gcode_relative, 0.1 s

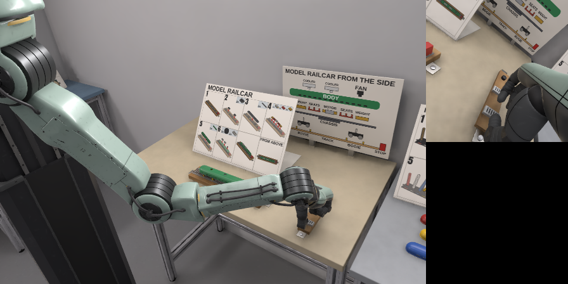R 503 465 30, 0 4 -100, -5 100 4, 15, tips 22 33 128, 23 80 130, 8 53 89, -14 49 80. Base. Camera 807 -178 723, -62 60 -51, 74 67 -12

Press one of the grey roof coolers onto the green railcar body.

G91 G1 X-0.2 Y-0.2 Z-5.4 A0.0 B0.0 C0.0 S15.2
